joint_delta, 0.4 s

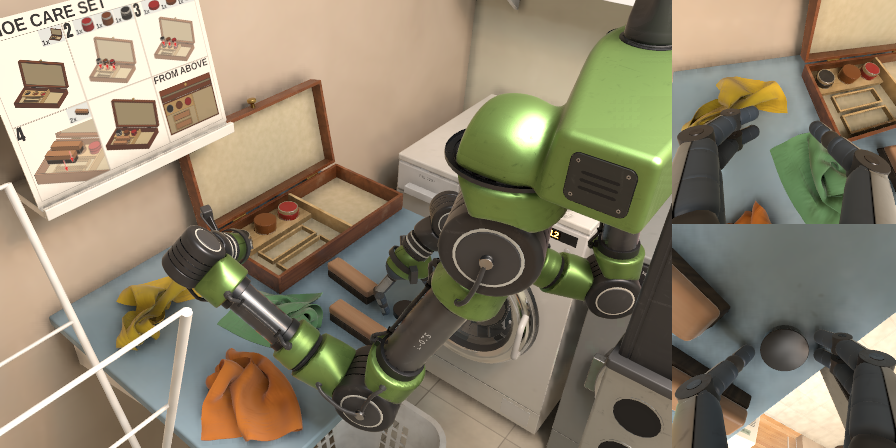R joints -33 -13 132 10 -80 166, 358 -21 897, 0 0 -100, -67 -74 0, 65, tips 0 -42 146, 12 41 147, -12 41 146. L joints 19 17 110 65 -106 65, 630 238 1041, 68 -28 -67, -35 -94 3, 55, tips 0 37 145, 12 -36 147, -12 -35 146. Torso joints 619. Base. Camera -179 808 1815, 53 -61 -59, -75 -66 -1

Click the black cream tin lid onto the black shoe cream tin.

R500499500500501500489t500507500i500494500m500494500 L500500500500500500499t500500500i500500500m500500500 B500500500
